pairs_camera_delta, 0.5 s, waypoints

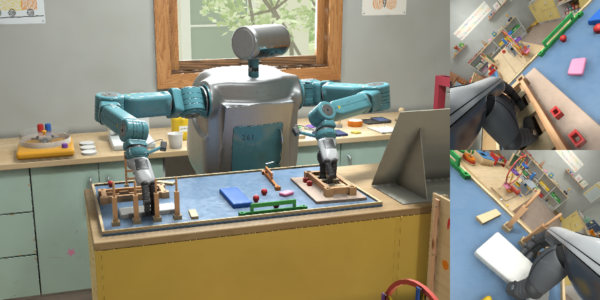R -213 158 1736, 2 97 24, 27 23 -94, 53, tips 16 11 124, 24 79 125, 7 79 125. L 311 102 1924, 0 98 22, -18 -21 96, 7, tips 18 -31 106, 18 -62 108, 6 -45 63. Base. Camera 591, -1 -97 -24

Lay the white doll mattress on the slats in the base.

R: position x=+1 y=-66 z=-15 rotation rx=-0.2 ry=-0.3 rz=+0.1 grip=-15 thumb thumb_x=+1 thumb_y=+17 thumb_z=-2 index index_x=-1 index_y=-6 index_z=-1 middle middle_x=+0 middle_y=-8 middle_z=-2 | L: position x=+0 y=-5 z=-1 rotation rx=-0.1 ry=+0.0 rz=+0.0 grip=+3 thumb thumb_x=+0 thumb_y=+3 thumb_z=+0 index index_x=+0 index_y=-3 index_z=+0 middle middle_x=+0 middle_y=+0 middle_z=+0 | base forward=+0 left=+0 turn_left=+0.0
